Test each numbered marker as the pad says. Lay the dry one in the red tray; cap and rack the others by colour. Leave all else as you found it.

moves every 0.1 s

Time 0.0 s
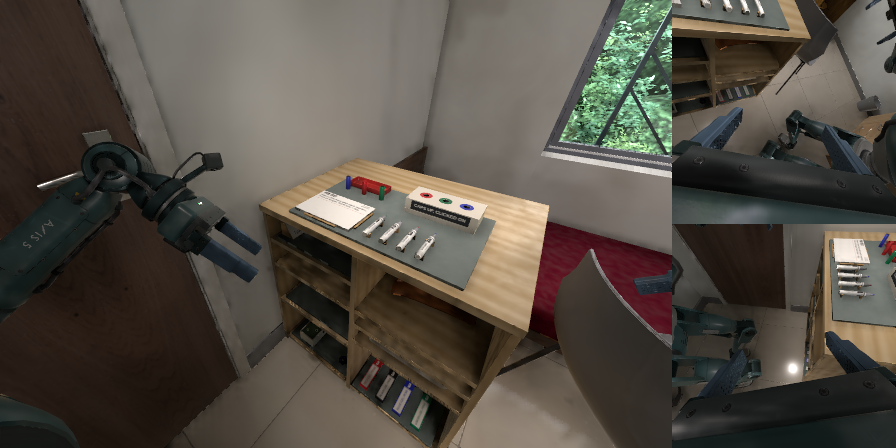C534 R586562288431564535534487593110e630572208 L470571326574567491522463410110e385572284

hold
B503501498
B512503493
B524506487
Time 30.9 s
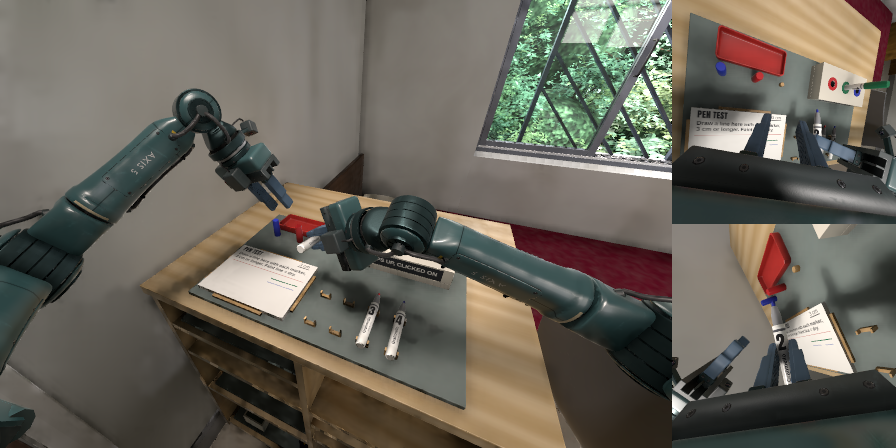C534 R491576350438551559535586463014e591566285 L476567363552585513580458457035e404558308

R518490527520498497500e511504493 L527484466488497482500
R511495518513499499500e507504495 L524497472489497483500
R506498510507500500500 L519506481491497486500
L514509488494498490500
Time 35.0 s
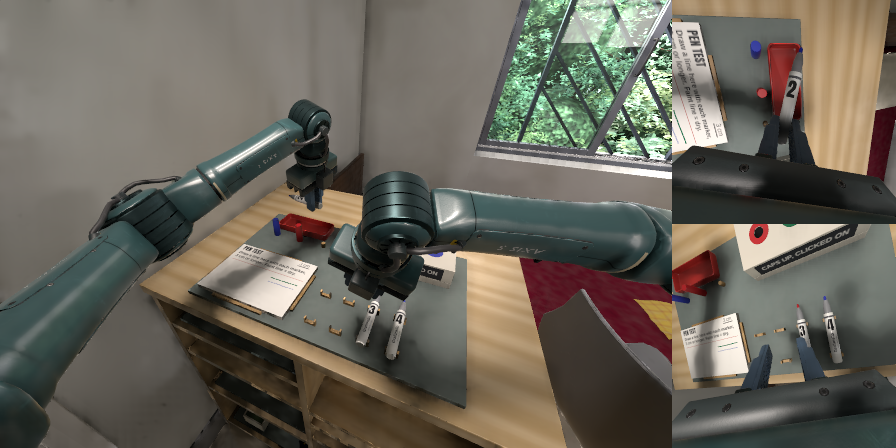C534 R513583321499592540590518461035e588539290 L489581387494596527562482576015e440549322

R508522486492500483500 L501527517496479510500
R506520494495500490500 L502526512497485508500
R502515500 L502520508498491505500
R501508502 L502511504499496502500
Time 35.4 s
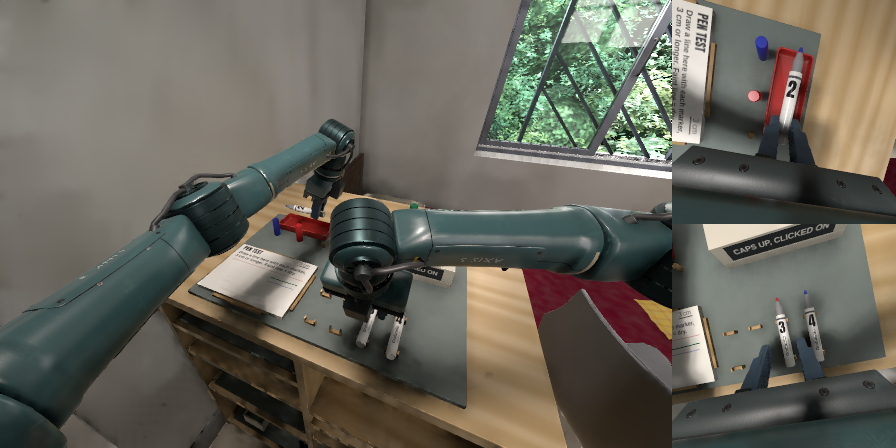C534 R515591317514593533592500461035e582540292 L489591393476595519543493590015e460547321

R500502501500500500500 L501504501
hold
L500501500500500500500
hold
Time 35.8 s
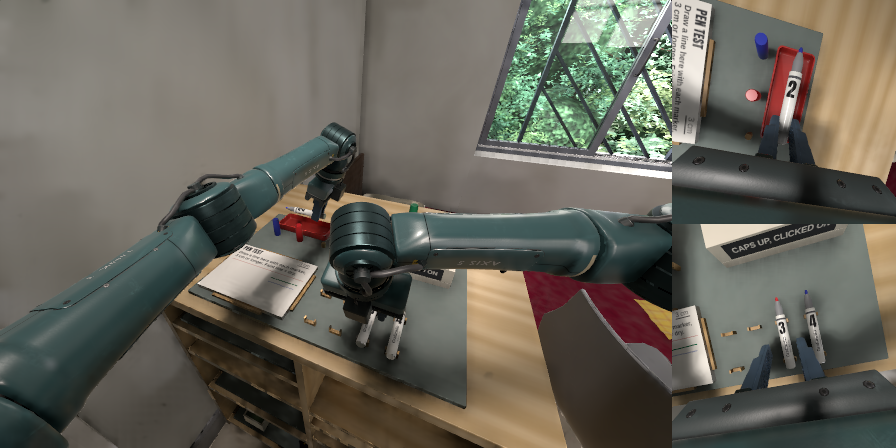C534 R515592318514593533592500461035e582540292 L490592393475595519542493590015e461547321

L500500500
hold
hold
hold
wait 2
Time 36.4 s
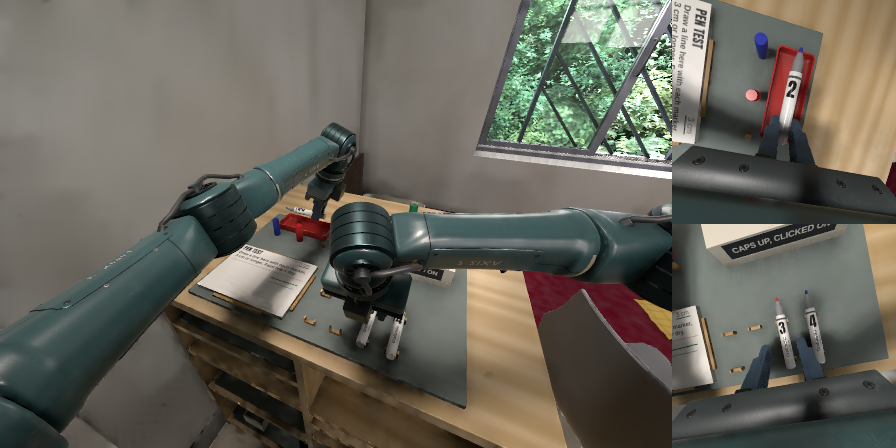C534 R515592318514593533592500461035e582540292 L490592393475595519543493590015e461547321

R501508503 L501508500
R503517506 L501517501
R504522508 L501519502
R503521507 L500516501
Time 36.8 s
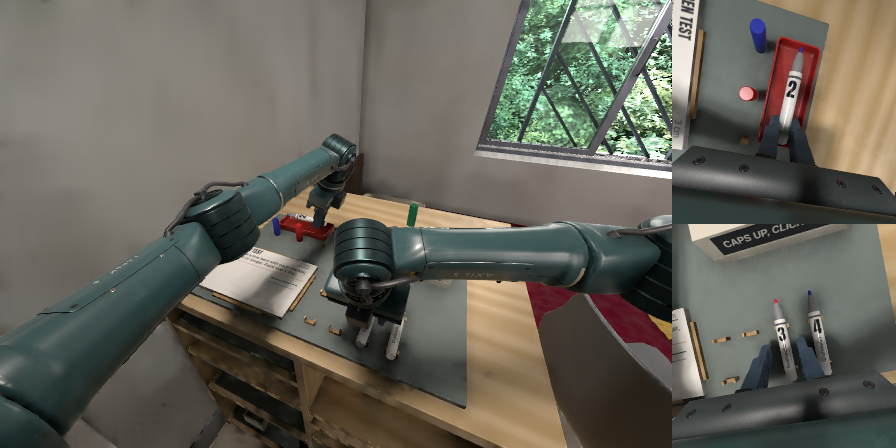C534 R516599320514593533592500461035e583543292 L490599393475595518543494590015e462549320

R503518506 L500514500
R502514505500500500465 L500512500500500499510
R501507503 L500507500500500499509
R500502501
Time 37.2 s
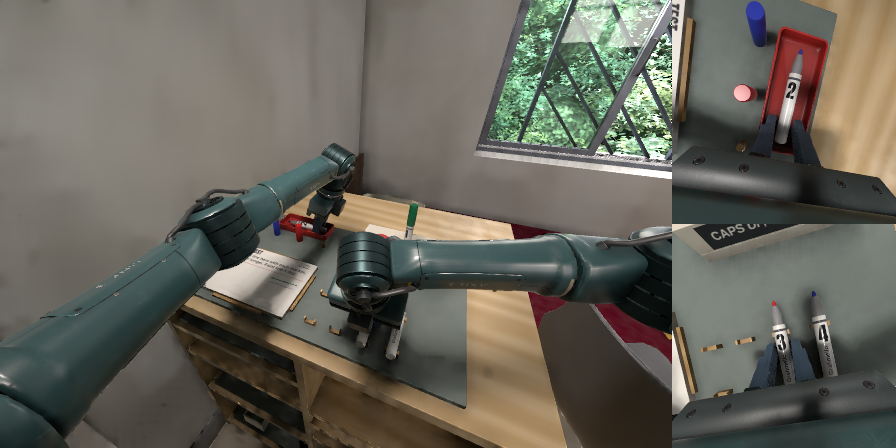C534 R517604322515593533592500460017e583546292 L490603393476595519543493590024e462552320

hold
hold
hold
R500499500 L500499500
R500495500 L500491500
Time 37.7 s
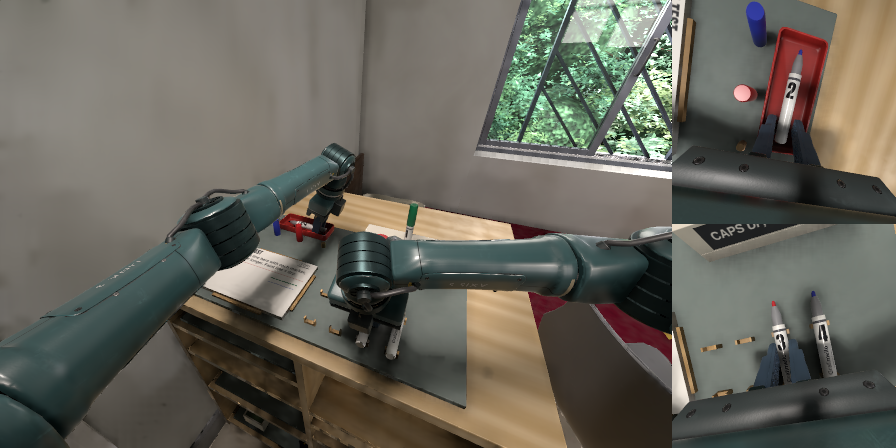C534 R517603322514593533592500461014e583546292 L490602393476595518543493590024e462552320

R499489500 L500481500
R496481500499501502500 L500468500
R491476501499502504500 L499460499500502501515
R480479504498505509500 L497462497501511501500
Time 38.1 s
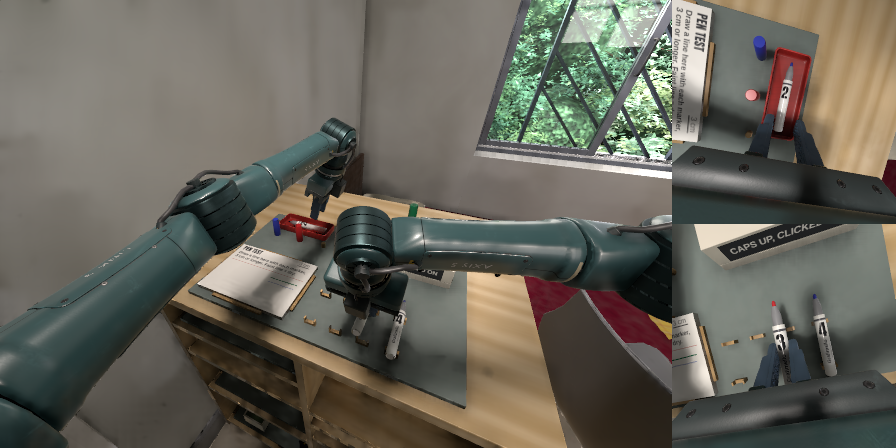C534 R514595323511594532591504458014e583543292 L490588393476595520546493589033e461546321

R468485506497507515500 L494470496501521501500
R461491506496508518500 L491484496501526501500
R460494507496509519500 L492495495501528502500
R460495507496509519500 L492501494501529502500
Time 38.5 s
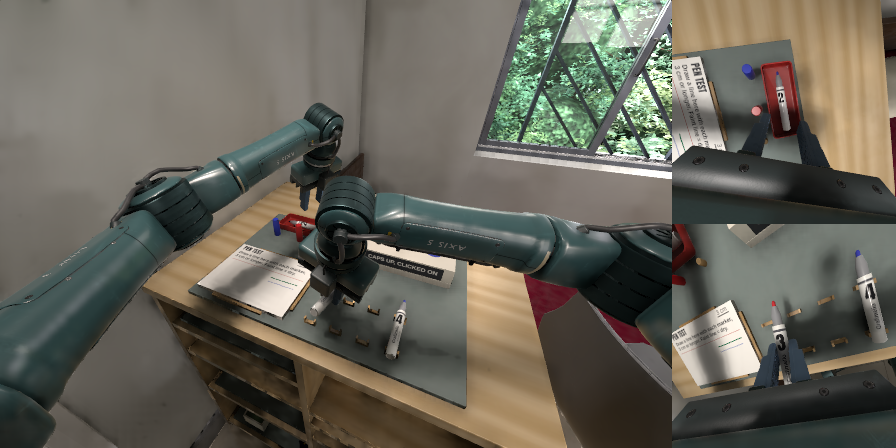C534 R497591325488596526580524446014e577546294 L486582391484594530577493563039e446546322

R460495507496509519500 L492501494501530502500
R460494507496509520500 L492500494500530501500
R460494508496509520500 L492500494500529501500
R460494508496509519500 L493500494501529502500
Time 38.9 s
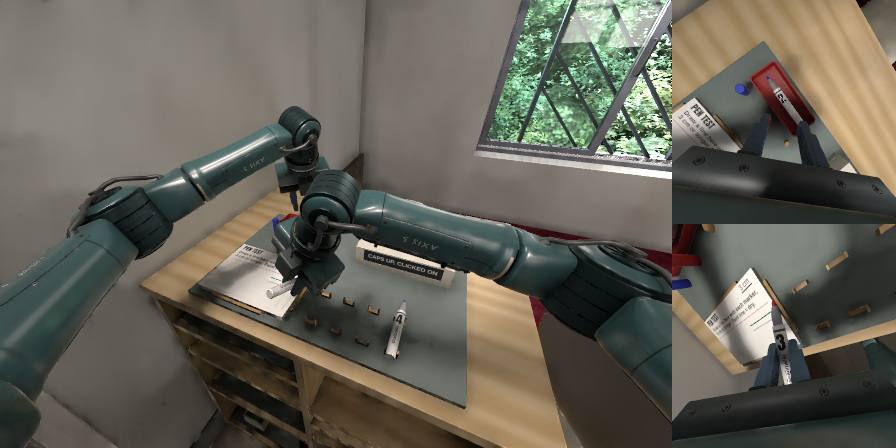C534 R479588329464590523562542433014e570553295 L483582388497594535597495522039e431548321

R459494508496509519500 L493501493501530502500
R460493508497509519500 L492501493501530502500
R461493508497509519500 L492500493501529501500
R465495507496509517500 L493500492500529501500
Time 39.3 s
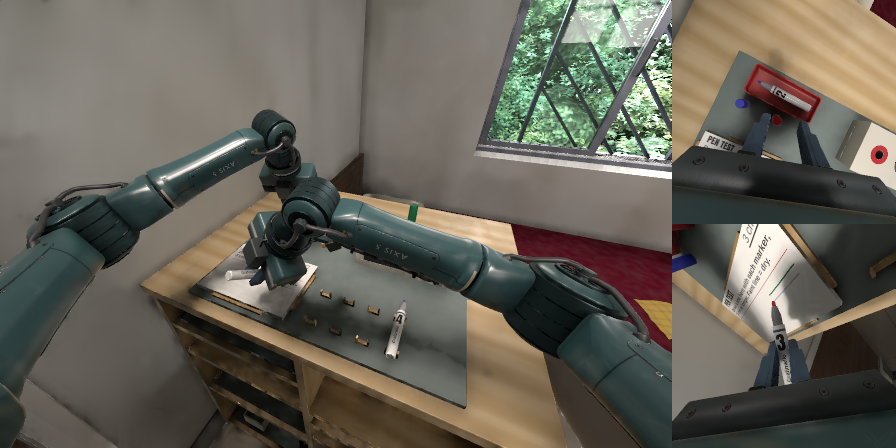C534 R461586333443578524538552423014e562560295 L479582385511593535597497477039e420550318

R470499506497507515500 L493501492500530502500
R479506504498505511500 L492503492501530502500
R488511502499503506500 L493507493501527502500
R495513501 L495512495501519501500
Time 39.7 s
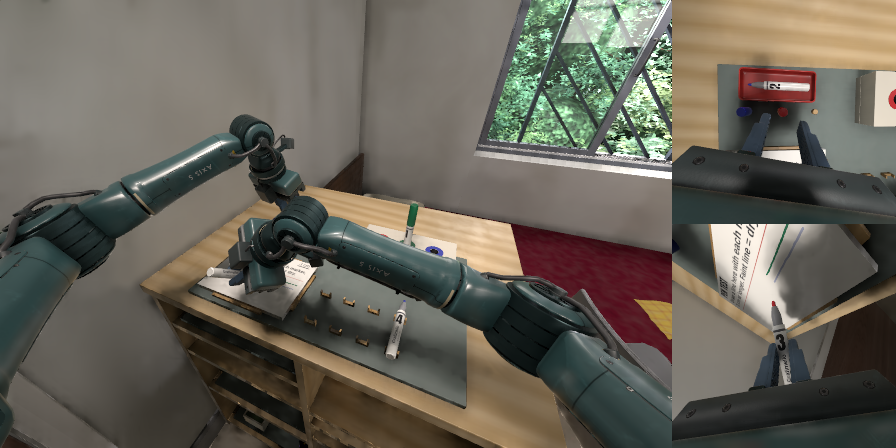C534 R453588334434571527525554420014e558566293 L476584382522593529579500439039e413552315

R499511501500500501500 L498515497500510500500
R500506500 L499510499
hold
hold
hold
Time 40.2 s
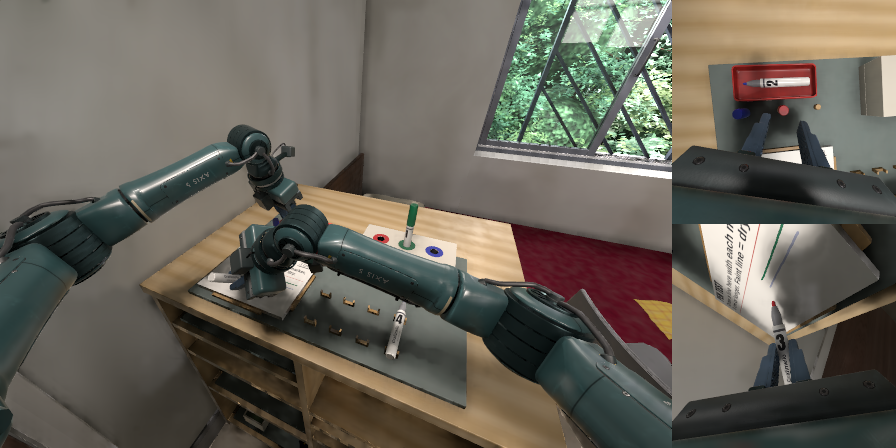C534 R453591334434570526525554420014e558568293 L476588381524593528576500435039e412554314

R503503499501501499500
R505507499
R505507499
R505506498
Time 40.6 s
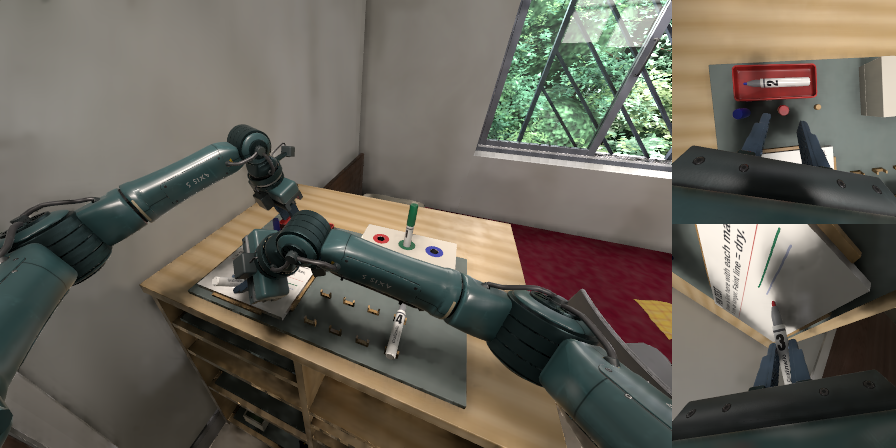C534 R455593334435570528525555420014e559569292 L476588381524593528576500435039e412554314

R505504498
R506505498
R508505497
R509505497
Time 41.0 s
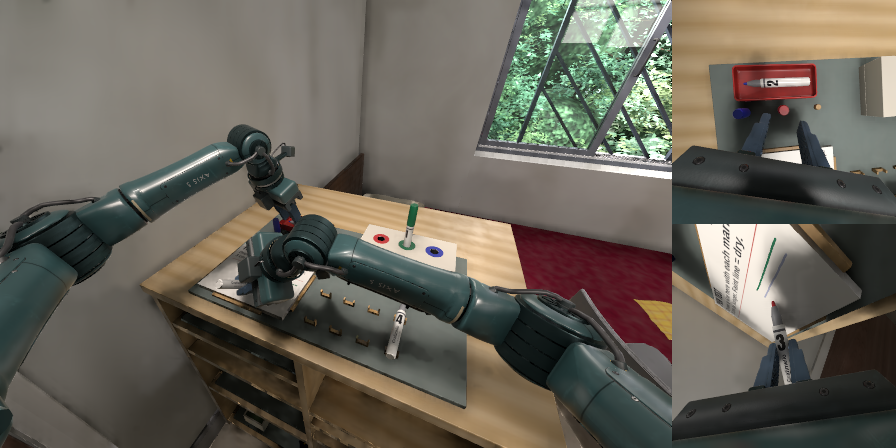C534 R457593333434569528525556421014e562570292 L476587381524593528576500435039e412554314

R509505497
R510505497e508498499
R510505497 Le500502499
R510505497
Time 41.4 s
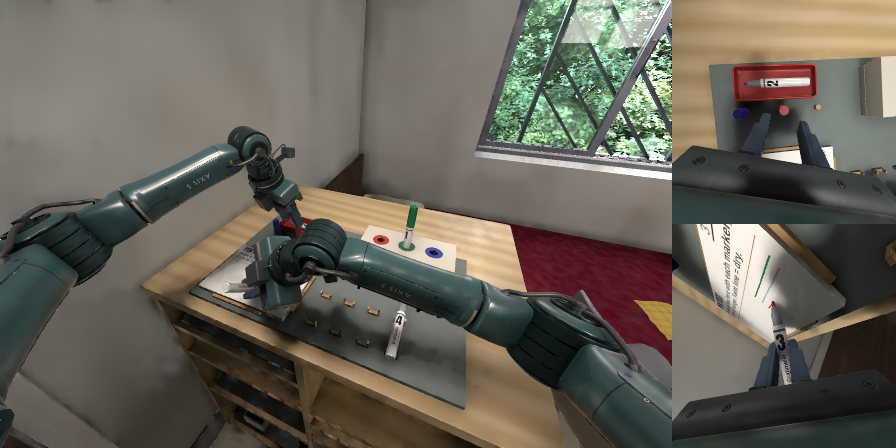C534 R460594332434569528525556421014e566571291 L476588381524593528576500435039e412555314

R509505497
R510505497
R510505497
R509505497
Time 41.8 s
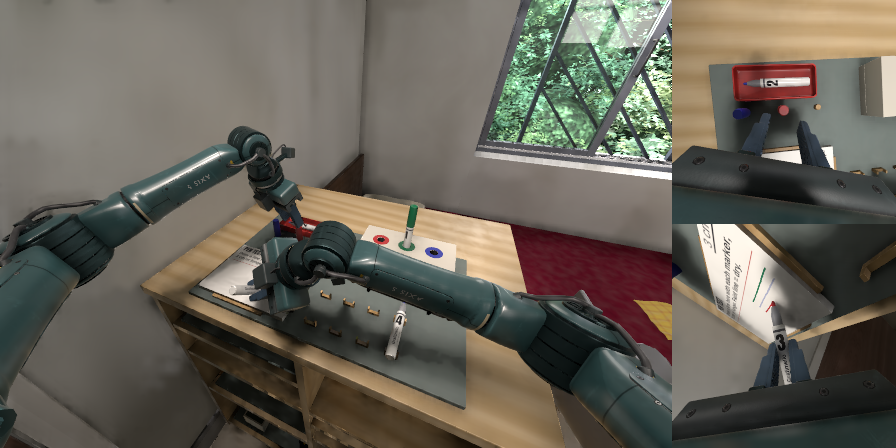C534 R463594330434569528525556421014e569571291 L476588381524593528576500435039e412555314

R509505496
R510505496
R510505497
R509505497
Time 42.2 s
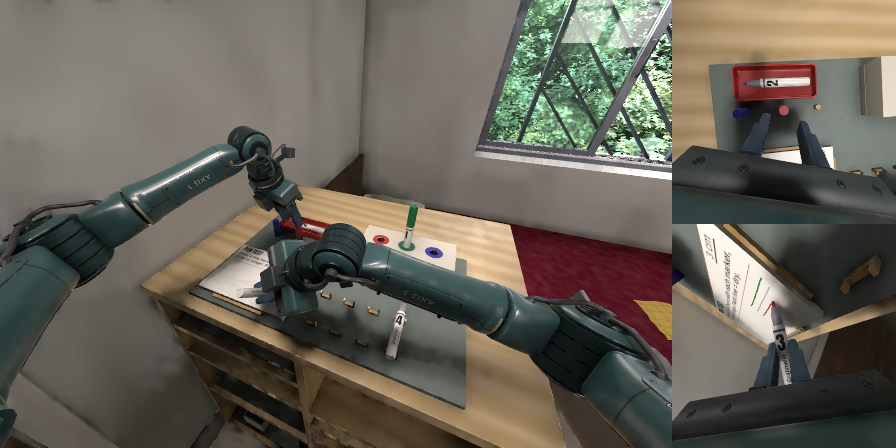C534 R466594329434569529525556421014e572572290 L476588381524593528576500435039e412555314

R509504497
R509503497
R509501497
R509497496
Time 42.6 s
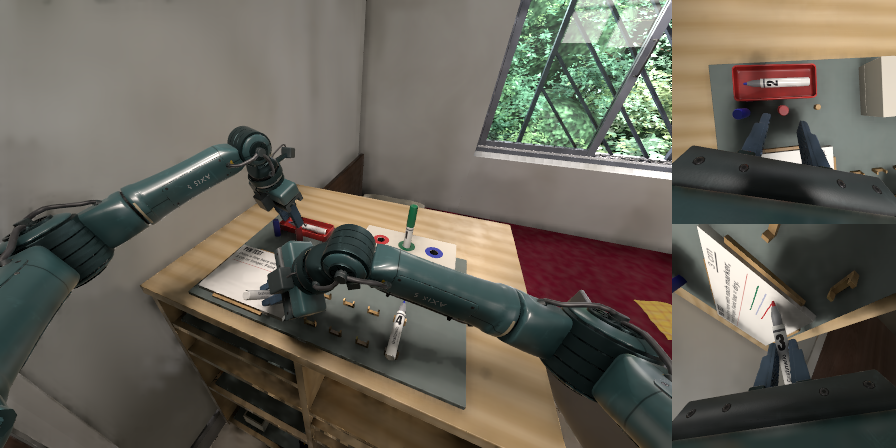C534 R469594327434570528525555420014e575572289 L476588381524593528576500435039e412555314

R511492496
R512489495
R511491495
R508494496
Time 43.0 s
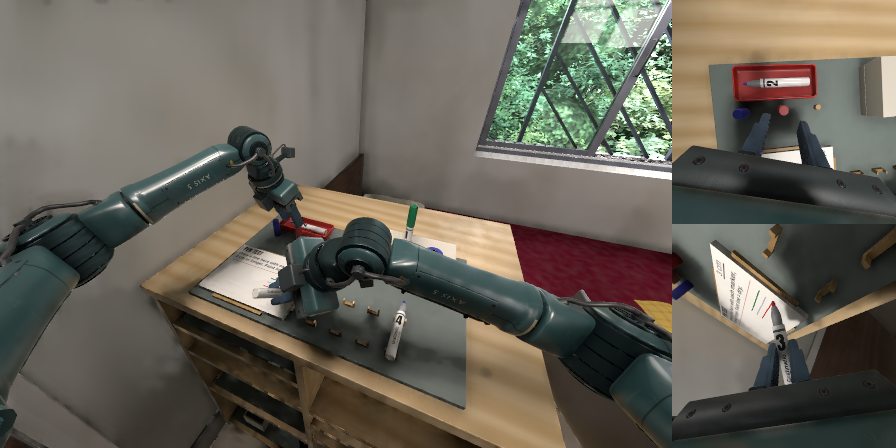C534 R474590325435571528525554420014e580571288 L476588381524593528576500435039e412555314

R504497498
hold
hold
R504497502505497497500 L502509503
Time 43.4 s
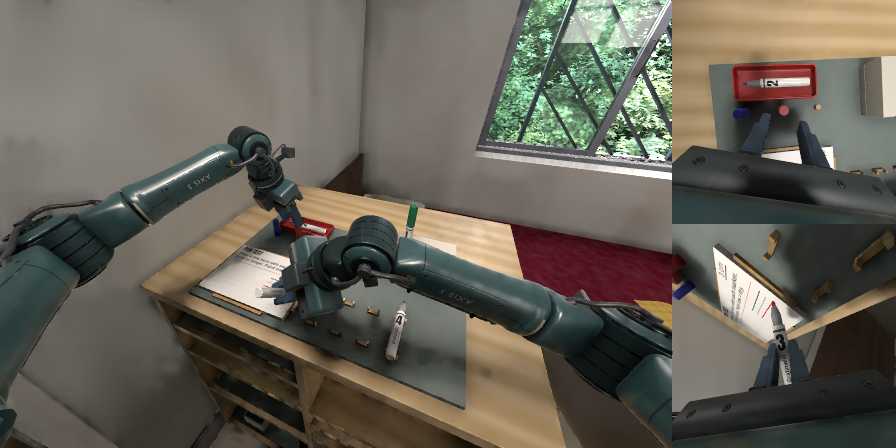C534 R476589325435571528525554420014e581571288 L476588381524593528576500435039e412555313

R509495503511493494500 L505517507
R515493504516490491500 L506520508
R519490505521487489500e517480500 L505519507501501500500
R521488506523486488500 L504518506
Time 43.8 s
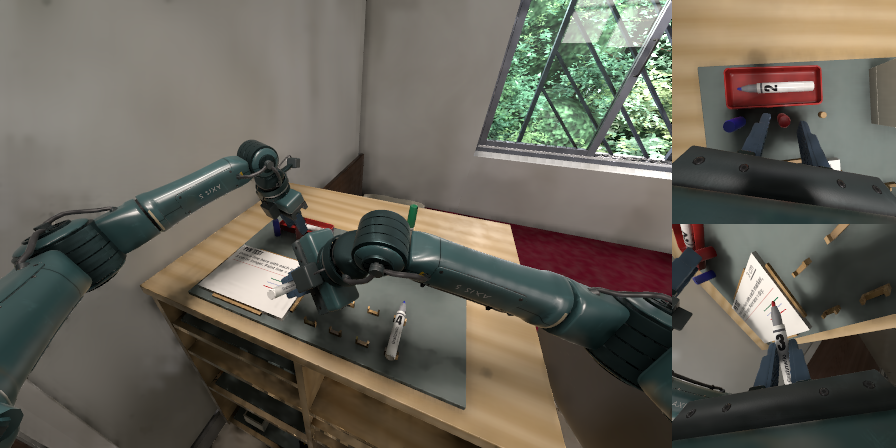C534 R482586326439571535543567440014e586564288 L478596384524593528576500434039e415558314

R521488506523486487500 L504515505500500500462
R521489507523485487500 L503508502
R520490507523485488500
R520491507523486488500
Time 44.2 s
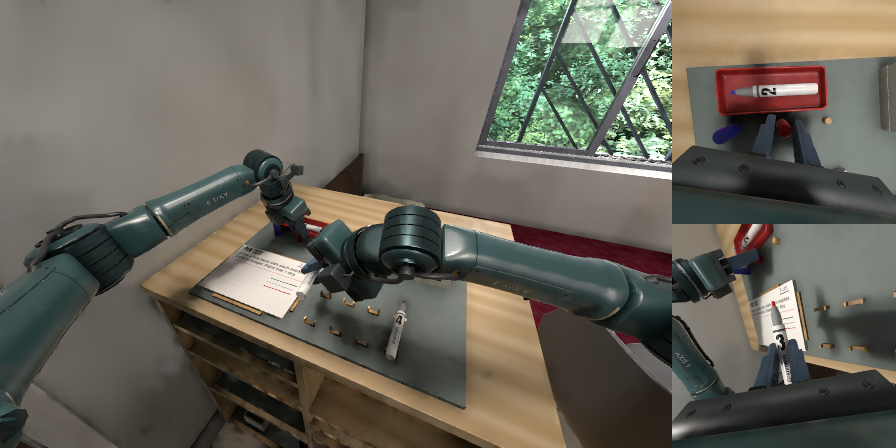C534 R491581329443568547567571478014e594557286 L479600385524593528575500434020e416559315

R519491508523486487500e518486492
R519493509523485487500e520485490
R518494510524485488500e518489489 L500498501
R518495510524486488500 L500490500
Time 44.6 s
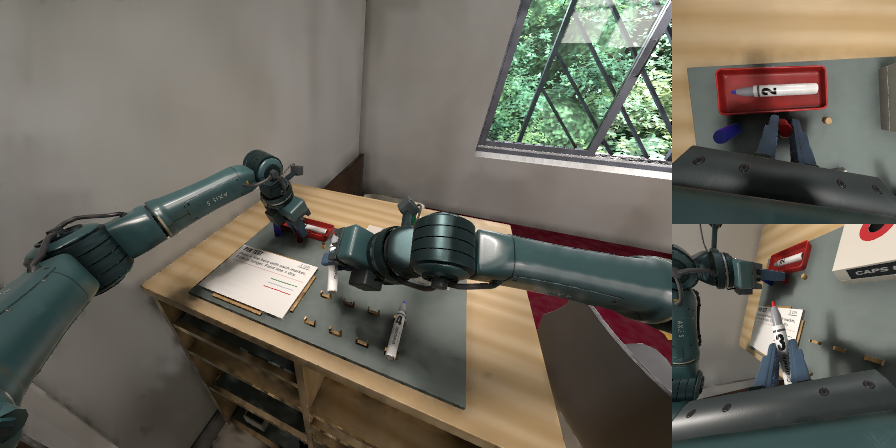C534 R500578333444559558580557518014e603552282 L479600386524593528576500434016e416559315

R518496510523486487500 L501478499
R517496511523485487500 L505464494498503496500
R516497511523485488500 L511455487495508491500
R517498511523486488500e516494486 L516451478492513485500
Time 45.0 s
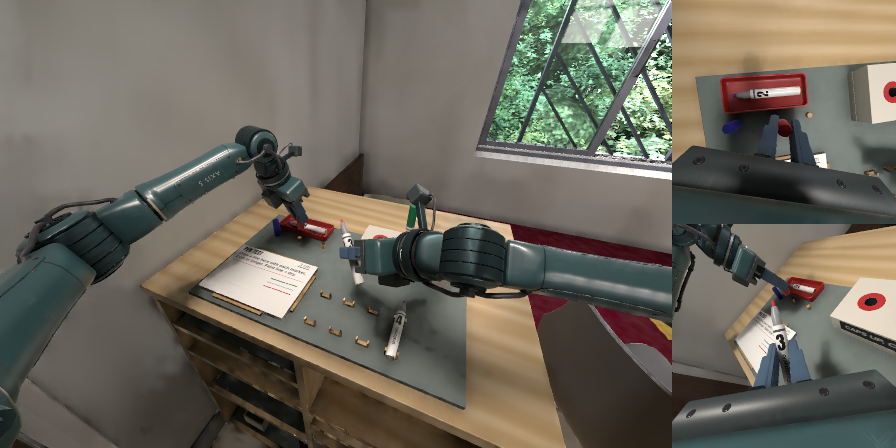C534 R507576338441549564580528553014e610550276 L481586383532592523572493430016e416554315

R516498510522487488500e515490487 L522450470489516480500
R512498508517489491500 L524449468488517478500
R508500505511493494500 L524449468487517478500
R504500503506497497500 L523453468488517479500
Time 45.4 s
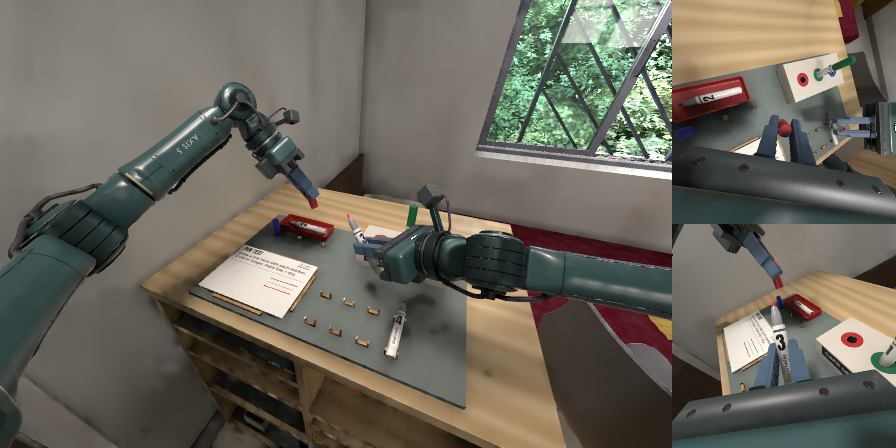C534 R513575342436540566572501569014e615547271 L491563369562579496545460420016e417551316

R501500501502499499500 L523462468489517480500
L521481472491514484500
L519500477493510487500
L515510482495507491500
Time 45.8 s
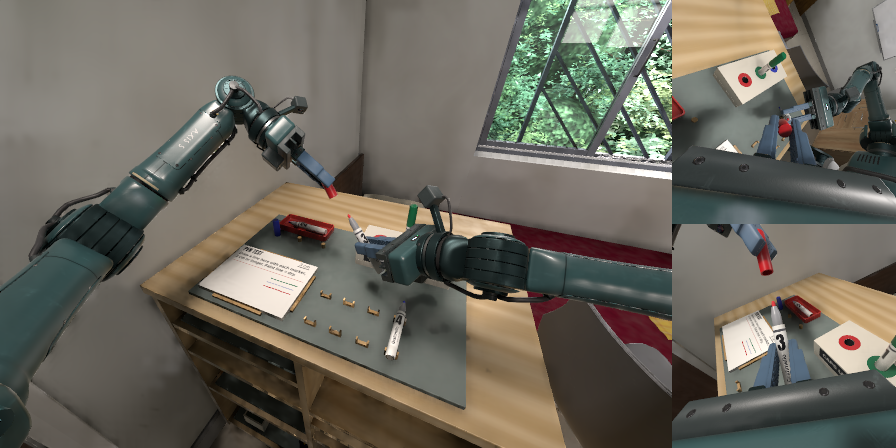C534 R513575342436540566572499570014e615547271 L500553357576559472516442420016e421555317

L512511488497504494500
L507507494498502497500
L502503498
hold
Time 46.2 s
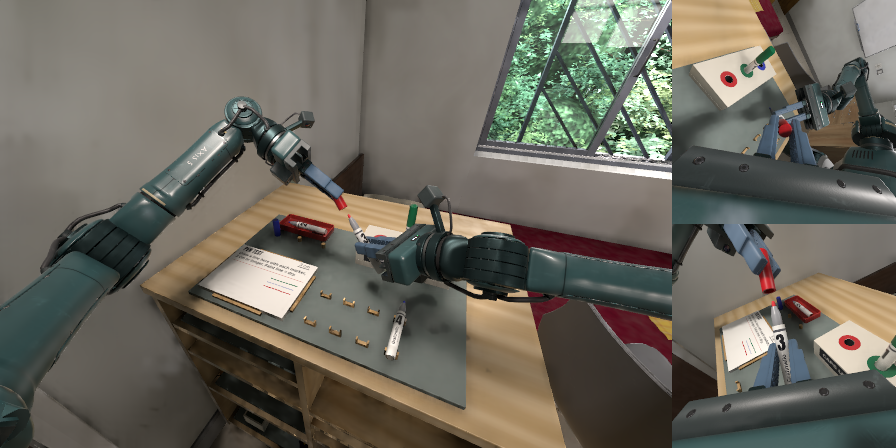C534 R513575342436540566572499570014e615547271 L504556353578553467509438422016e421560317

hold
L504505497501500501500
L508509494
L510512492
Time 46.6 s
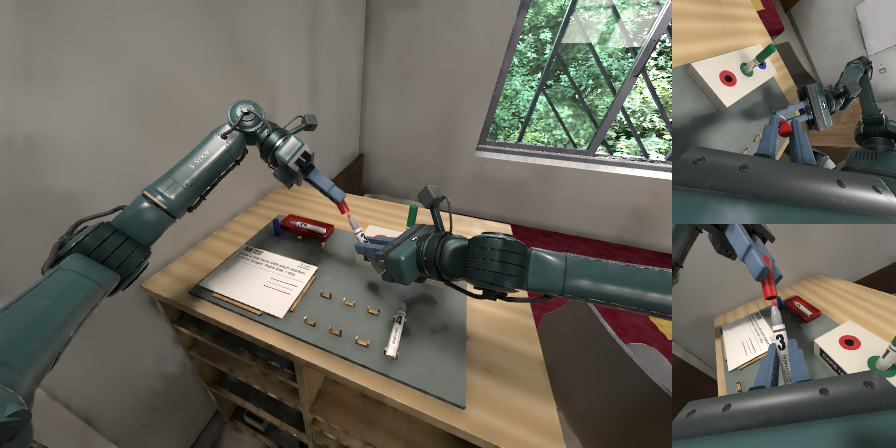C534 R513575342436540566572499570014e615547271 L505558352577554467509439422016e421561316

L510514491
L509514491
L509513492
L508513493
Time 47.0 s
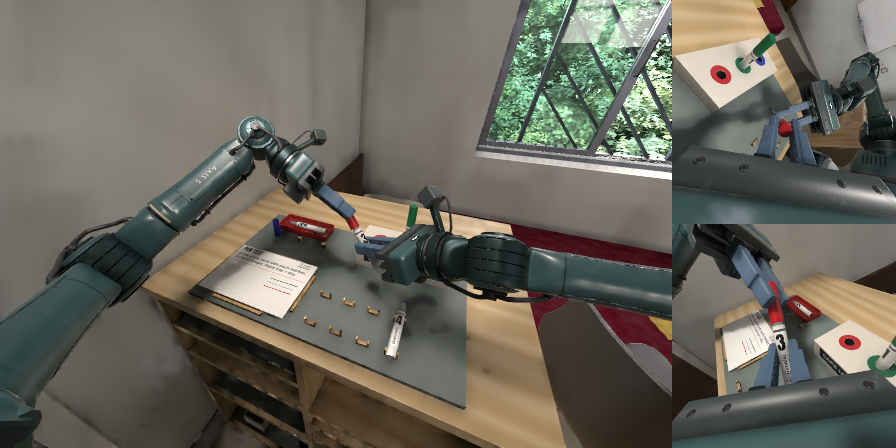C534 R513576342436540566572499570014e615547271 L510564348578554467509439422016e421565315

L507513493
L509515491500500501500
L510516490
L509515491500501501500
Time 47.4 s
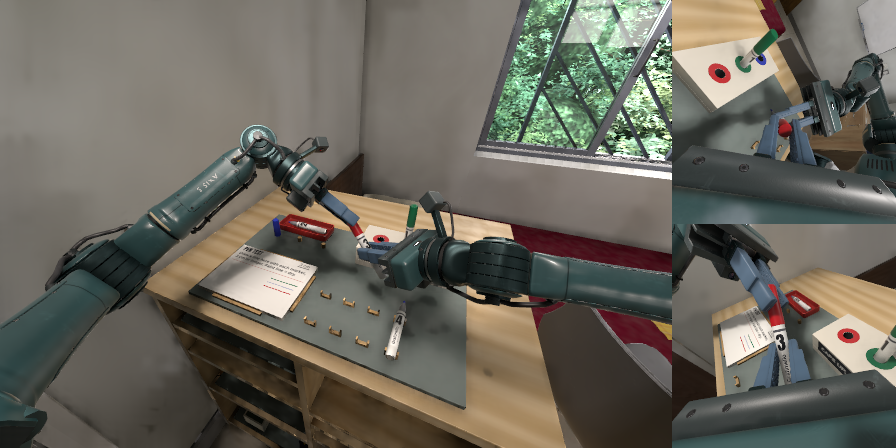C534 R514578341437542565572500570014e616547270 L511567347579553469510439421016e420567314

L507511493
L503505496
L500498500
R495490504 L498494503
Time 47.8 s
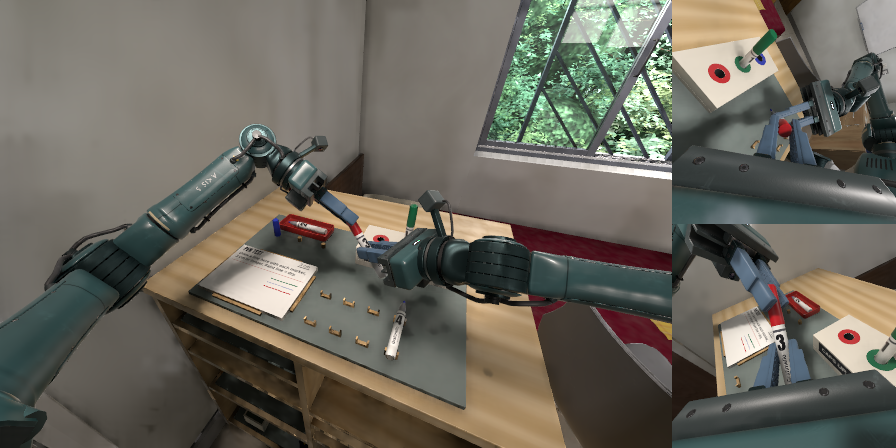C534 R514577341437541565572500570014e615547271 L510566347578553468510439421016e420566314

L496492504
L497495503
hold
hold
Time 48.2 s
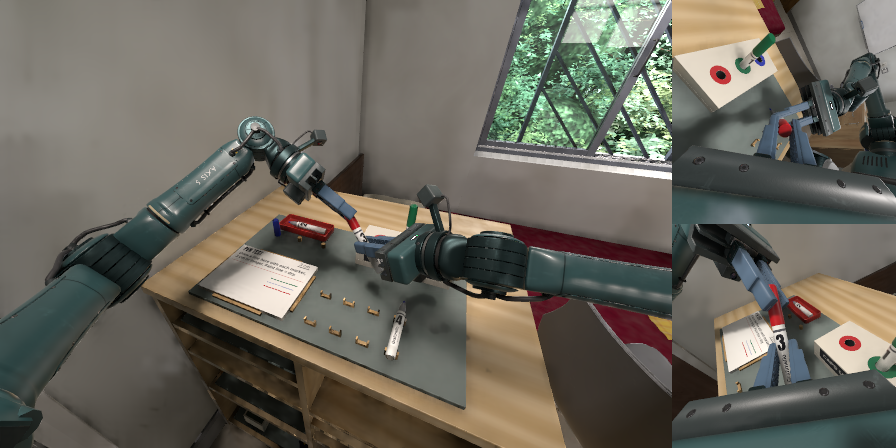C534 R513575342436540566572500570014e615547271 L510564348578554468510439421016e421565315

R501501499500499500521
hold
hold
hold
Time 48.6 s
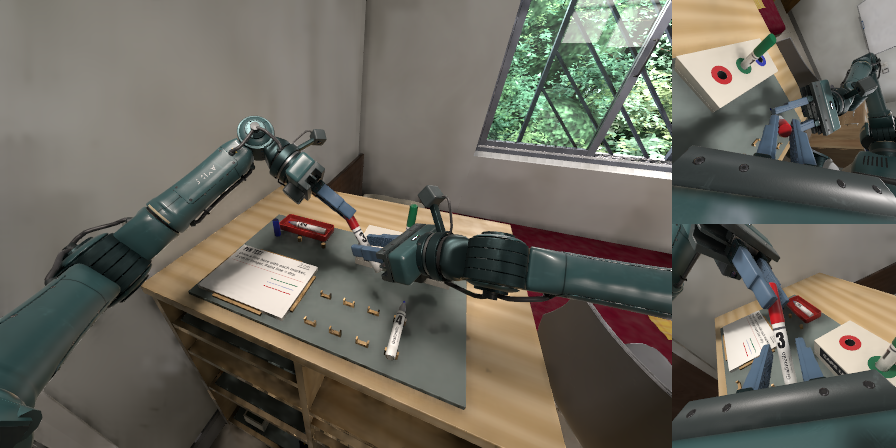C534 R513575342436539566571500570035e615547271 L509564348578554468510439421016e421564315

hold
R500500500
R503498496 L498496502
R509494490 L495491506
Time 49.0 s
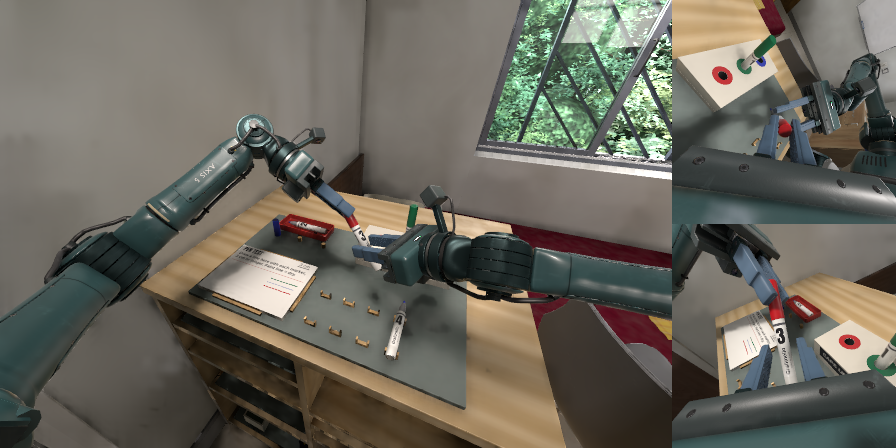C534 R514575340436540565571499570035e616546270 L509562349578554468510439421016e421564315

R517492482497505499500 L495488510502498503500
R522493473492512498500 L499486513505495508500
R520498472487517498500 L507488513508492513500
R512506478483522497500e494486508 L515495511510489517500
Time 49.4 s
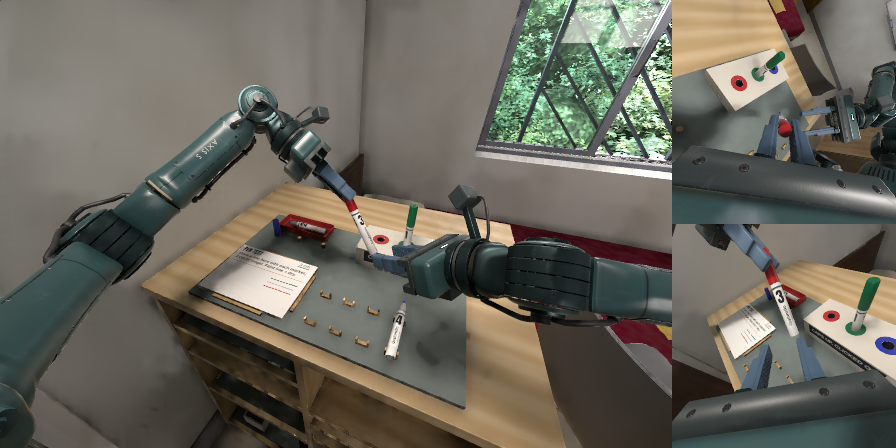C534 R523573330451551570584507554035e621544264 L510557355571568480525449418016e423556318

R506512483481525496500e483484522 L520499510512487519500
R504513484480525496500e477485526 L520499509513487519500
R504513483480525497500e473485526 L521499509512487519500
R504512483481525497500 L521499509512487519500
